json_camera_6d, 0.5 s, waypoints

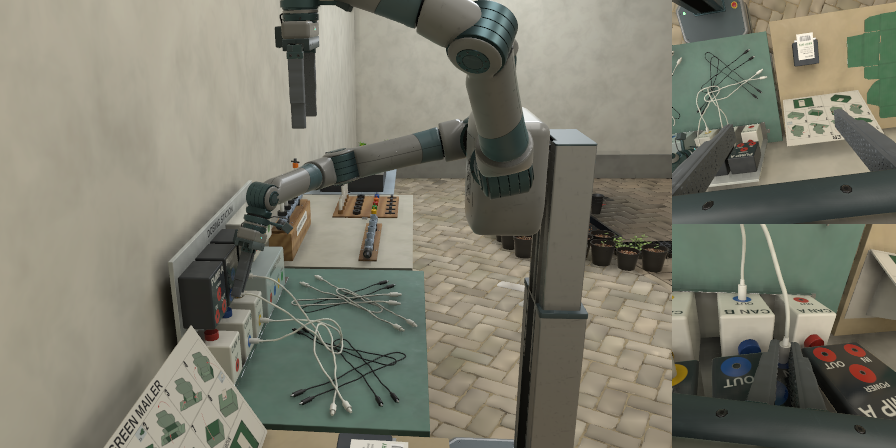R -256 177 1657, -25 97 -5, -12 -9 -99, 13. L -57 -200 1170, 3 95 31, -10 31 -94, 128. Base. Camera 887, -3 -95 -31
{"right": {"position": [-0.256, 0.177, 1.657], "rotation": [0.962, 0.238, -0.137, -0.119, -0.086, -0.989], "gripper": 0.013}, "left": {"position": [-0.057, -0.200, 1.170], "rotation": [0.994, 0.006, -0.108, -0.104, 0.314, -0.944], "gripper": 0.128}, "base": [0.000, 0.000, 0.000]}

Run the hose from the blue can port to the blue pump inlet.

{"right": {"position": [-0.254, 0.177, 1.657], "rotation": [0.959, 0.246, -0.138, -0.117, -0.100, -0.988], "gripper": 0.000}, "left": {"position": [-0.063, -0.197, 1.171], "rotation": [0.994, 0.003, -0.109, -0.105, 0.315, -0.943], "gripper": 0.128}, "base": [0.002, 0.000, 0.000]}
